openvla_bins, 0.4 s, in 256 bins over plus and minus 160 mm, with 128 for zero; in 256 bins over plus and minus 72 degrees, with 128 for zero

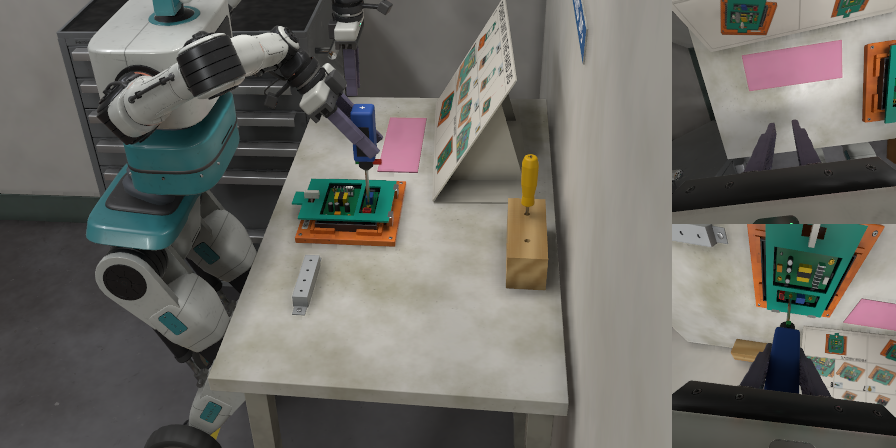R 71 -155 1656, 68 65 32, 16 -57 80, 42. L 40 -317 1979, 7 82 57, -16 57 -80, 30. Base. Camera 1000, -7 -82 -57

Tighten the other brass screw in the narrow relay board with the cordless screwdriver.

129 135 133 128 128 128 63 128 128 128 128 128 128 60 128 128 128
